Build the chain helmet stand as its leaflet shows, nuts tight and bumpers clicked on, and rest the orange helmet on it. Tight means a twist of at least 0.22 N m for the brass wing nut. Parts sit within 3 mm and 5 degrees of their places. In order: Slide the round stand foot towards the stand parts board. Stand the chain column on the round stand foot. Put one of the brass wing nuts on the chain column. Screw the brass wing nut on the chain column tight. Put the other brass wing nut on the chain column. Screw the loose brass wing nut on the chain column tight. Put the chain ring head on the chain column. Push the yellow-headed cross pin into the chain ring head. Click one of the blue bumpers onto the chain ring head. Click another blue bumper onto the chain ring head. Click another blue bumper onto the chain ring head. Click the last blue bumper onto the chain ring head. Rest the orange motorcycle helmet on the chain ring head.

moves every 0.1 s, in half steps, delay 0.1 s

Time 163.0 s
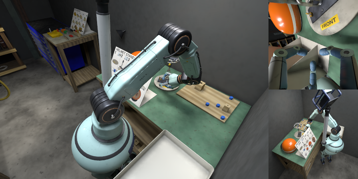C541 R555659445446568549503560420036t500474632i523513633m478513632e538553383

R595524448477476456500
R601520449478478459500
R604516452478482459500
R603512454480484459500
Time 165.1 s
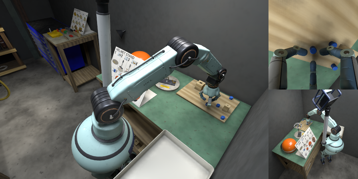C541 R624672415517599502561491421036t500474632i523513633m478513632e547565382

R506520502t500501499i497498498m502499499
R506518502t500505498i494496497m506497497
R502518501t500500501i502501502m498501502
R502518501
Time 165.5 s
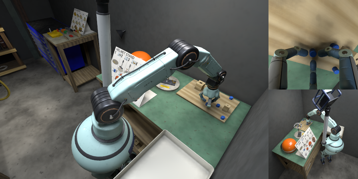C541 R625676415516599503560492421026t500478631i517510630m482510630e549569382

R502514501t500498502
R502510501
hold
R500502500
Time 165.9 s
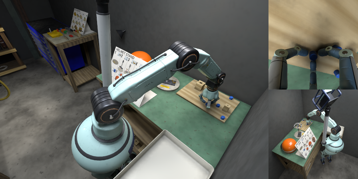C541 R626679416516599503560492421031t500476633i520512632m479512633e549570382

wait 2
Rt500506500i496498500m504498500
hold
Rt500506500i496498500m504498500
Rt500504500i496497500m504497500
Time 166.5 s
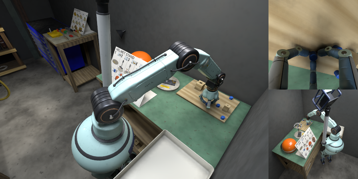C541 R626679416517599503560492421023t500481633i517510633m482510633e549570382

Rt500503500i496497500m504497500
Rt500499500i499500500m501500500
Rt500505495i491495493m509495493
Rt500512491i483490486m517491486
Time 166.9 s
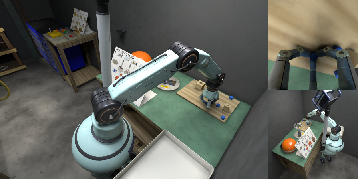C541 R626679416517599503560492421018t500483632i515509632m485508633e549570382

Rt500517487i478487480m522488480
Rt500516489i480489483m522488481
Ri480490485
hold
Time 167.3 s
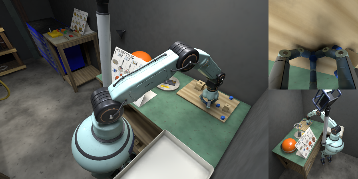C541 R626679416517599503560492421016t500485632i514507630m485509632e549570382

Rm522487481
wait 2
R500494500
R499488502
R499476508
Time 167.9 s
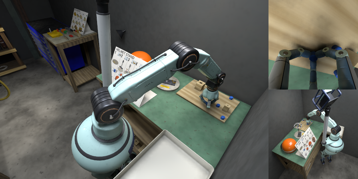C541 R626678416517599503560492421016t500485632i514507631m485509632e549569382

R495462517500498500500
R492444529500496500500
R490430541500494500500
R486418555499492502500
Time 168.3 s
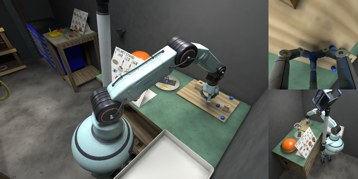C541 R624666422517599503562492422016t500485632i514507631m485509632e545564384

R481412568499490502500t500515488m522486480
R477408577499488502500
R472412577499488502500
R469412580499488502500
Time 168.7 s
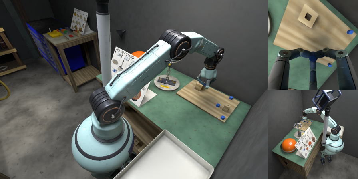C541 R618646438516599504569492428016t500485632i513507631m485509632e539559390

R464416582499488502500
R459420585499486502500
R452424584499486502500
R446428584499486502500
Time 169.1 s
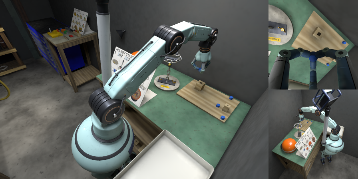C541 R608628456514599505576492435016t500485632i513507630m485509632e533558397

R440434583501486503500
R433442583501486503500i481490486m522486479
R425448582499484502500
R418458579499484502500
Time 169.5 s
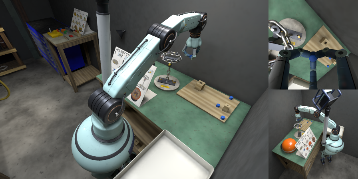C541 R593614474513599506583493445016t500485632i513507631m485509632e527559406

R415466575499484502500
R416478567499484502500
R417490559501486503500
R432500545501488503500
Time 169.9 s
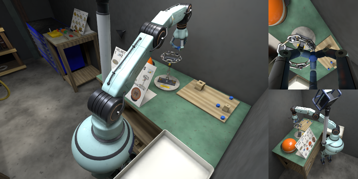C541 R574609489511599507589494455016t500485632i513507631m485509632e518559413

R446508536499490502500
R462514523499494502500
R478516512502496501500
R490512504502498501500
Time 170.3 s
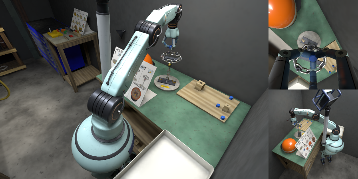C541 R565612494510599508591494460016t500485632i513507631m485509632e514557415

R497508501i481490487m521485478
hold
hold
hold
